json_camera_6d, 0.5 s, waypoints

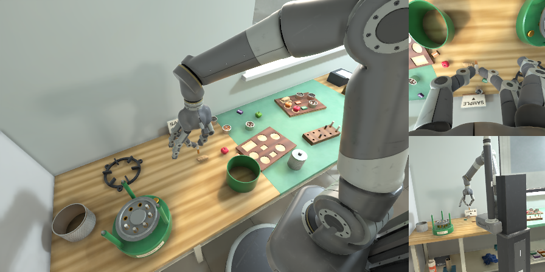R -29 24 712, 2 70 71, -94 25 -22, 4, tips 0 -15 175, 30 95 176, 0 13 177, -30 95 176. Camera 767, -4 -69 -72
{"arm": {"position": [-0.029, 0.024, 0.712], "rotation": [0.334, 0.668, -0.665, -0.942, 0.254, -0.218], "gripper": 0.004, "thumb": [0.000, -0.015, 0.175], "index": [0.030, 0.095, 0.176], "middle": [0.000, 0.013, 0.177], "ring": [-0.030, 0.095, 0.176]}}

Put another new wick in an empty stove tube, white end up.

{"arm": {"position": [-0.186, 0.120, 0.631], "rotation": [0.456, 0.630, -0.629, -0.890, 0.334, -0.310], "gripper": 0.000, "thumb": [0.000, -0.005, 0.171], "index": [0.030, 0.095, 0.176], "middle": [0.000, -0.003, 0.171], "ring": [-0.030, 0.095, 0.176]}}
